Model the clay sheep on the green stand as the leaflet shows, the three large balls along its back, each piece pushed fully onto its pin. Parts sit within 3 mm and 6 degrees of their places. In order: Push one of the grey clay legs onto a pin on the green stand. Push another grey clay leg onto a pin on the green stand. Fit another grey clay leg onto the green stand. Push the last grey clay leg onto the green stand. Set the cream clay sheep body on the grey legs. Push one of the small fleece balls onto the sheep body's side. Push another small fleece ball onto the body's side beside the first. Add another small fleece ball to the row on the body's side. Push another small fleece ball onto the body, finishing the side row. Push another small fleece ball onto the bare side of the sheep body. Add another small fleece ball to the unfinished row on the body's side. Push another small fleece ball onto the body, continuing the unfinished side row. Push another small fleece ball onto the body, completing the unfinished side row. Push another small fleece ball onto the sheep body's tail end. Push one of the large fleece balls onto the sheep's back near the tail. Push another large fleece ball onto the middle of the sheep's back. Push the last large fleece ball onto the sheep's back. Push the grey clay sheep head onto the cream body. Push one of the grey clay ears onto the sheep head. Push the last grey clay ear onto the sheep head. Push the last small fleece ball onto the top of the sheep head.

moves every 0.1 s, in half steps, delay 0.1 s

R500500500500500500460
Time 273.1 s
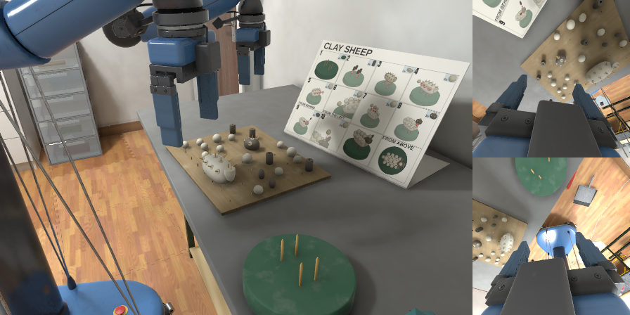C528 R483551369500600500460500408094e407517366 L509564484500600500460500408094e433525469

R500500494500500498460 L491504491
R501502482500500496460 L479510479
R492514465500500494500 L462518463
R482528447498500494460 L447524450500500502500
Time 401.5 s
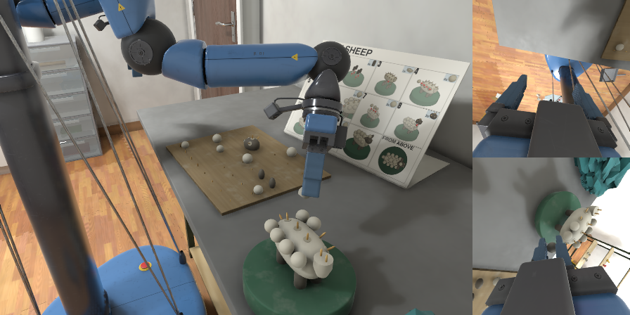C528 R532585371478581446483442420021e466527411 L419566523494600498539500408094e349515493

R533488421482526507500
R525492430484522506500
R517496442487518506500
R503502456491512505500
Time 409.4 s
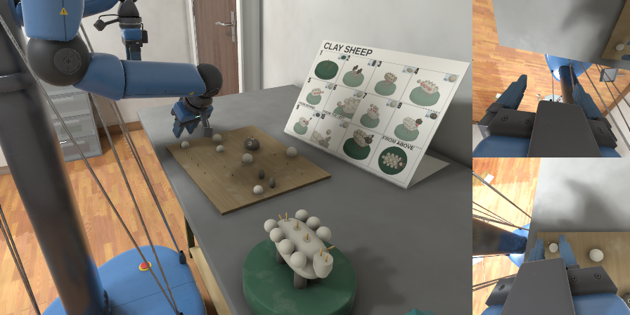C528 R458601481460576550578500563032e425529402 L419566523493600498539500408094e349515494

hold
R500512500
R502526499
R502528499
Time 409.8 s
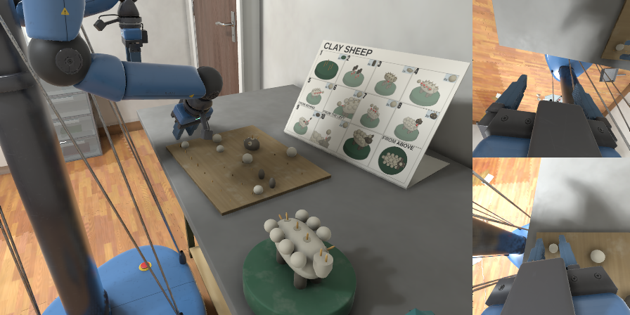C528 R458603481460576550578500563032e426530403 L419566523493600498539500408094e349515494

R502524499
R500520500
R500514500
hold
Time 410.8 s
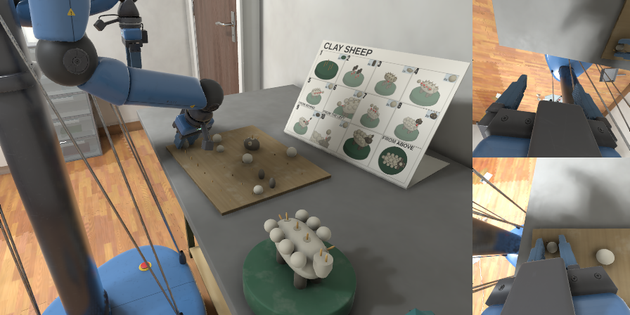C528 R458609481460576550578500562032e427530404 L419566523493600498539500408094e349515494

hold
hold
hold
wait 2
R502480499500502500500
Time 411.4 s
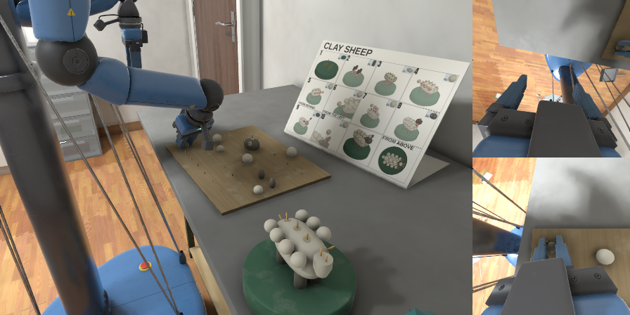C528 R458609481460576550578500562020e427530404 L419566523493600498539500408094e349515494

R503462495499504498500
R516460479493512501500
R532464463488522502500
R541476453484528503500
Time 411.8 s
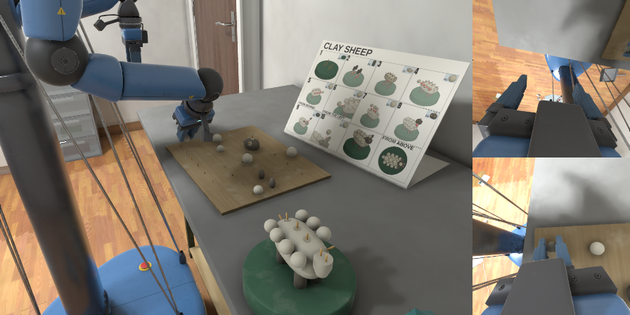C528 R462600477464579550584503555020e422529402 L419566523493600498539500408094e349515494

R546488449483530504500
R549494446481532502500
R549494444481532502500
R547494443481532502500
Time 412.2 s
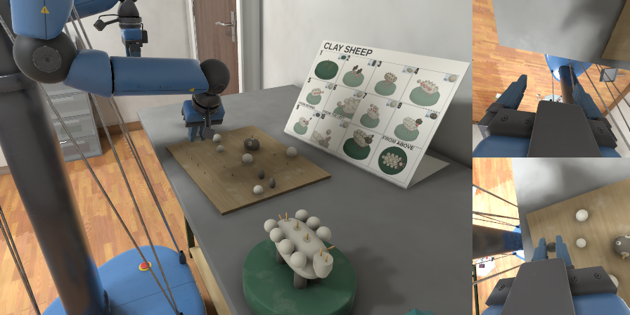C528 R472598465474584547594511532020e418528404 L419566523493600498539500408094e349515494

R548494445481532502500
R549494444481532502500
R548496442480532501500
R548496442480532501500
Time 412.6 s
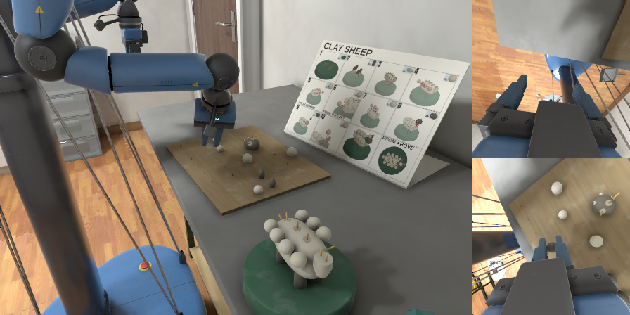C528 R483597452483590540599515507020e417528408 L419566523493600498539500408094e349515494

R547494443481532502500
R547494443481532502500
R548494442481534502500
R547494441481534502500
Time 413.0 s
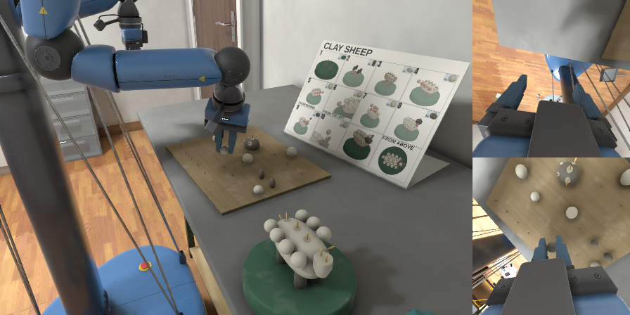C528 R493595440490595531597516480020e420529412 L419566523493600498539500408094e349515494

R544492440480532501500
R543492439480532501500
R542492437481532502500
R539492437481532502500
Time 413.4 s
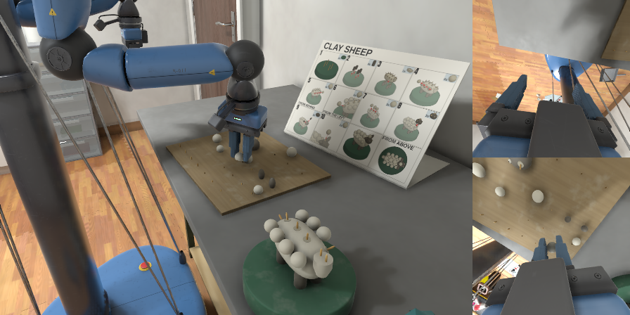C528 R502594426495598519588513455020e426530414 L419566523493600498539500408094e349515494

R539492437481532502500
R539492437481532502500
R537490435481532502500
R536490437481532502500
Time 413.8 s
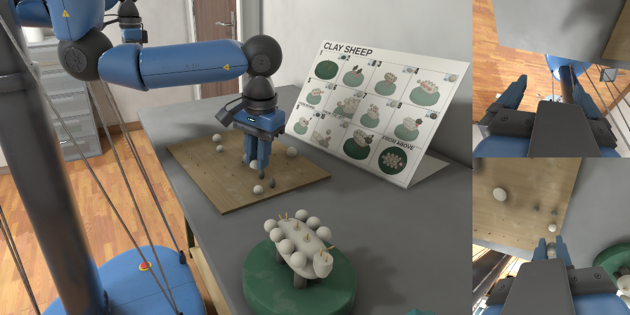C528 R511592412497600507574507433020e433531415 L419566523493600498539500408094e349515494

R537490438481532502500
R537490438482532500500
R534490438482532500500
R534490438481532502500
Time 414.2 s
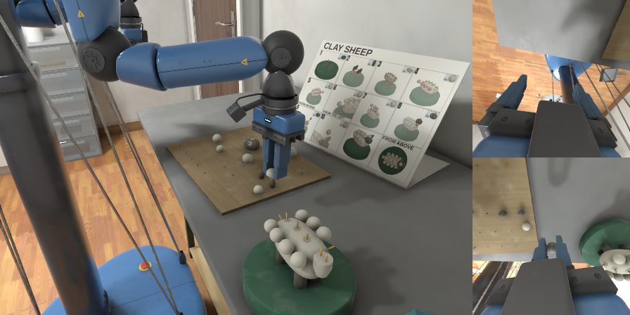C528 R519590398496600494555497416020e442531413 L419566523493600498539500408094e349515494

R534488438481532502500
R534488438481532502500
R536488440481532502500
R534488441481532502500
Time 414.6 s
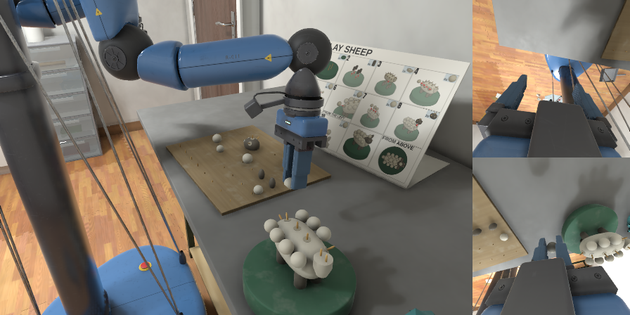C528 R527587384491598482533486407020e454530411 L419566523494600498539500408094e349515494

R531488441483532501500
R530488439483532501500
R530490439483532504500
R528490440483532504500
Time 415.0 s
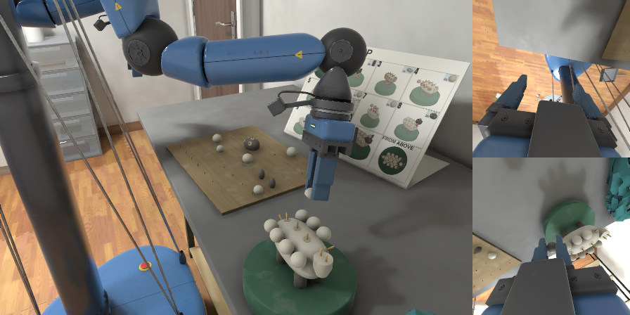C528 R533585371483595472509474404020e466526407 L419566523494600498539500408094e349515494

R528492440483532501500
R524494438483532501500
R520496439481532502500
R516496440481530502500
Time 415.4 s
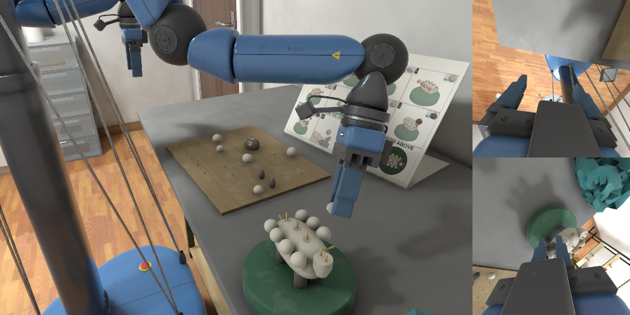C528 R539584357473590466486461409020e479520401 L419566523493600498539500408094e349515494

R511498444484528503500
R506502451488524502500
R499504462490520500500
R491508474490514500500
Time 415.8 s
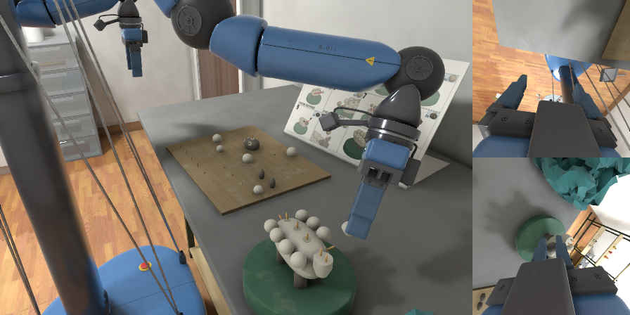C528 R540584346464586463470452418020e489514395 L419566523493600498539500408094e349515494

R486510486494508499500
R489508493497504500500
hold
hold
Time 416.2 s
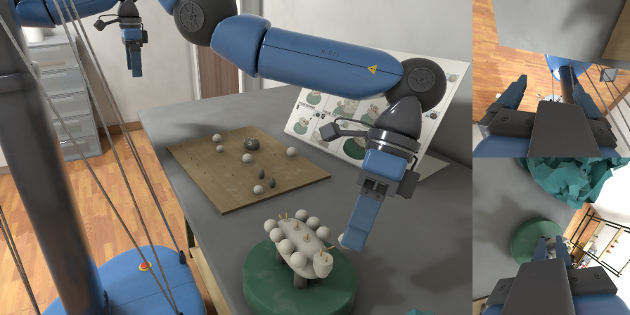C528 R538586344463584462467449421020e489513394 L419566523493600498539500408094e349515494

hold
R496500501
R490502503
R486506501502500499500
R487506500
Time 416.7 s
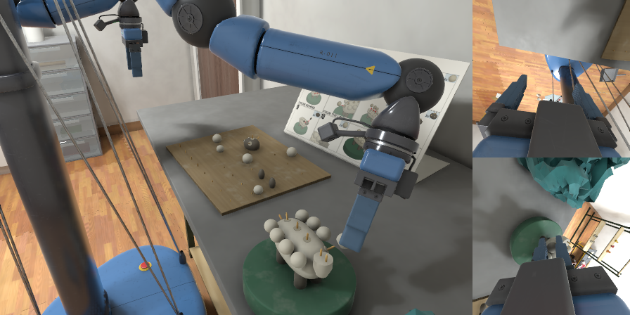C528 R537587345463585462467449420020e487515395 L419566523493600498539500408094e349515494

R487508500
R489508499
R490506500
R493504501
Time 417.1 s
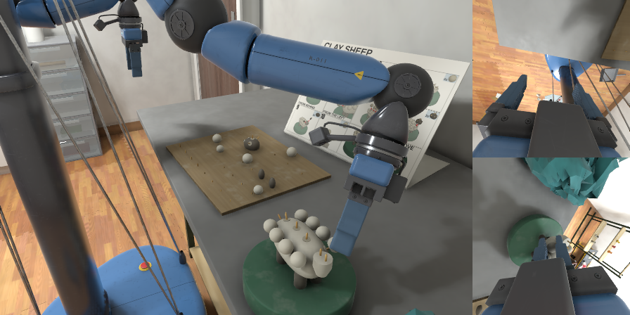C528 R534588344463585462467450420020e484516395 L419566523493600498539500408094e349515494

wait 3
R500500500500500500510
R500500500500500500507
hold
hold
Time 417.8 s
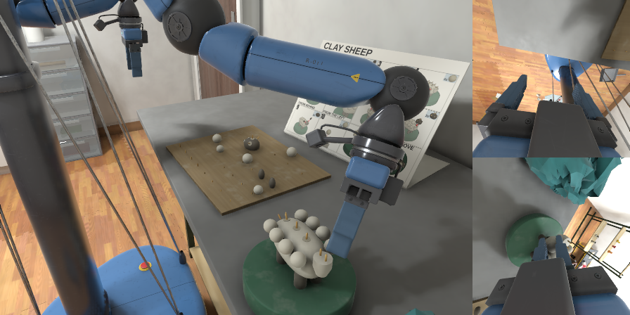C528 R534589344463585462467450420020e484517396 L419566523493600498539500408094e349515494

hold
hold
hold
hold
R513490503
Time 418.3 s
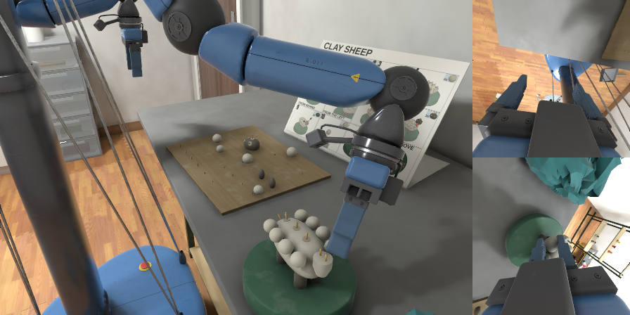C528 R534589344463585462467450420027e484517396 L419566523493600498539500408094e349515494

R525480511502498499500
R524478535507492496500
R513482554512488495500
R503490542507490496500
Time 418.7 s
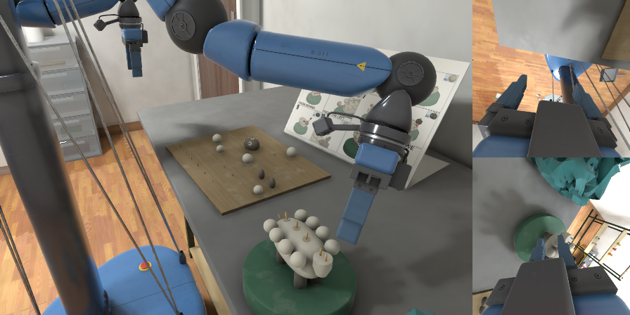C528 R538585351467587464470455416027e483518398 L419566523493600498539500408094e349515494

R500496516
hold
hold
hold
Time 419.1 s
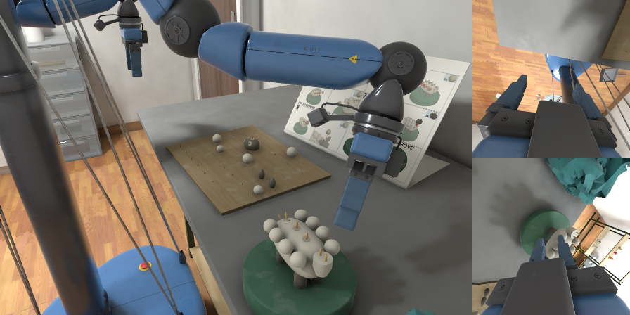C528 R538584353468588465471456415027e482519399 L419566523493600498539500408094e349515494

hold
R493498542507490496504
R483496584516480492500
R472504598518478490500
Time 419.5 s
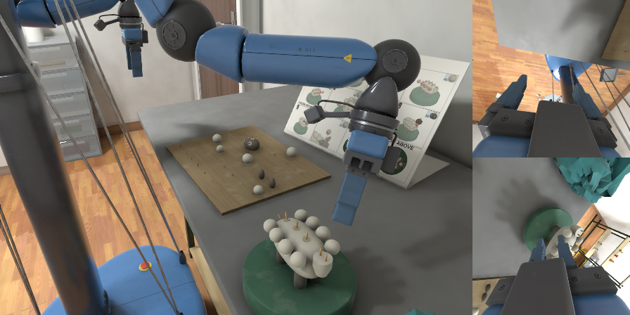C528 R537584362473591468476462411027e476522403 L419566523493600498539501408094e349515494

R465512596518480490500
R460520590519480492500
R458526587519480492500
R455528584519480492500
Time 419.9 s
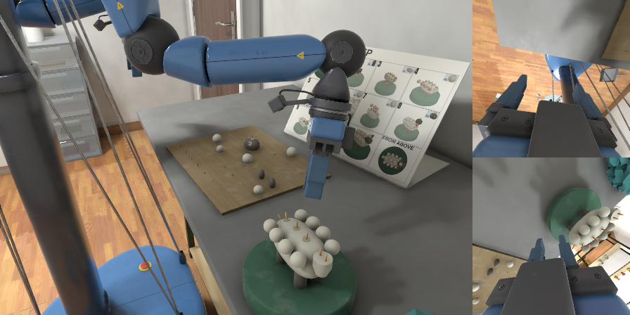C528 R528588382484596477489475404031e459529410 L419567523493600498539500408094e349515494

R453526585519480492500
R452526586518480490500
R452526586518482490500
R455526581516482492500
